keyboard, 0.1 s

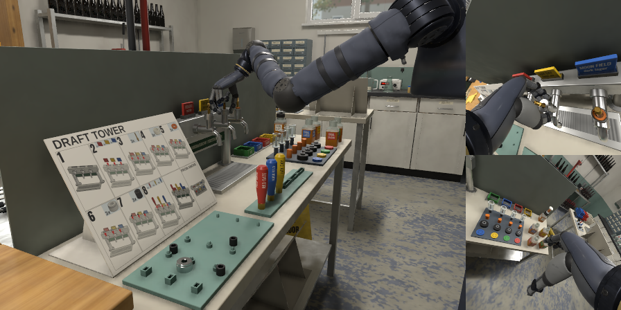R 632 7 1471, 0 100 0, -65 0 76, 96, tips 15 -12 123, 21 106 124, 4 106 125, -13 107 122, -28 104 102. L -30 166 1215, -1 100 0, 99 1 14, 25, tips 15 -26 124, 24 -65 125, 6 -66 125, -10 -40 64, -21 -39 58. Base. Camera 1233, 0 26 97, 100 0 0

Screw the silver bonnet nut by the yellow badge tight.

L> e6 x15 thumb 0 1 0 ring 0 0 -2 little 0 -1 -2
